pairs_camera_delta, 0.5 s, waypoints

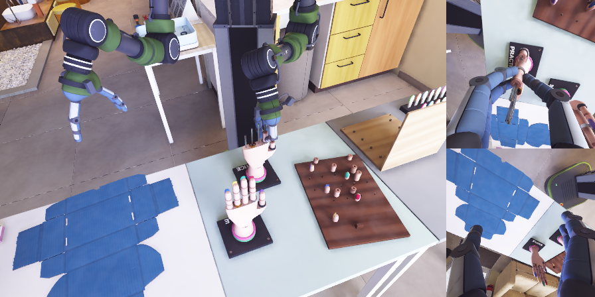R -334 -77 742, 9 70 71, 56 -63 54, 126, tips 0 -75 146, 12 74 147, -12 74 147. L 135 -40 860, 6 62 78, 36 72 -59, 6, tips 0 10 145, 12 -13 146, -12 -13 147. Base. Camera 792, -10 -70 -71

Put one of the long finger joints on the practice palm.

R: position x=+0 y=+0 z=+0 | L: position x=-1 y=-8 z=-8 grip=+9 thumb thumb_x=+0 thumb_y=+5 thumb_z=+0 index index_x=+0 index_y=-5 index_z=+0 middle middle_x=+0 middle_y=-5 middle_z=+0 | base forward=+0 left=+0 turn_left=+0.0
